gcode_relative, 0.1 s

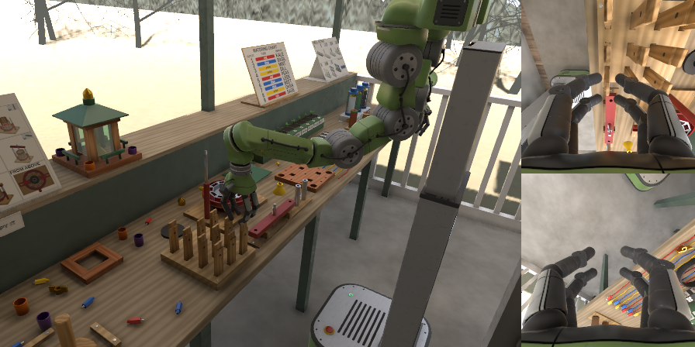R 112 -584 202, 0 0 -100, 72 69 0, 35, tips 18 -26 147, 18 26 147, -18 26 147, -18 -26 147. L 368 492 174, 0 -1 -100, 100 0 0, 18, tips 18 17 146, 18 -17 147, -18 -17 147, -18 17 146. Base. Camera -179 1259 785, 48 -76 -44, -83 -55 5

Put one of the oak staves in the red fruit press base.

T1 G91 G1 X0.0 Y0.0 Z0.0 A0.0 B0.0 C0.0 S35.8
T2 G91 G1 X0.0 Y0.2 Z-0.8 A0.0 B0.0 C0.0 S18.0
